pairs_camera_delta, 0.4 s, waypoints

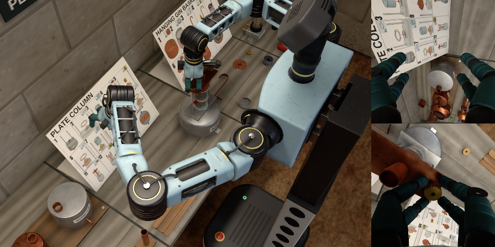R 26 -131 1410, 0 58 82, 0 82 -58, 13, tips 19 -14 131, 19 15 131, -19 15 131, -19 -14 131. L -248 22 1274, -32 42 85, 77 64 -3, 79, tips 19 48 131, 19 -47 131, -19 -48 131, -19 48 131. Base. Camera 1358, 0 -58 -82

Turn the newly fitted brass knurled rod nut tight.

R: position x=+0 y=+0 z=-1 rotation rx=+0.2 ry=-38.2 rz=-54.0 grip=+1 thumb thumb_x=+0 thumb_y=+0 thumb_z=+0 index index_x=+0 index_y=+1 index_z=+0 middle middle_x=+0 middle_y=+0 middle_z=+0 ring ring_x=+0 ring_y=+0 ring_z=+0 | L: position x=+0 y=+0 z=+0 grip=-1 thumb thumb_x=+0 thumb_y=+0 thumb_z=+0 index index_x=+0 index_y=+0 index_z=+0 middle middle_x=+0 middle_y=+0 middle_z=+0 ring ring_x=+0 ring_y=+0 ring_z=+0
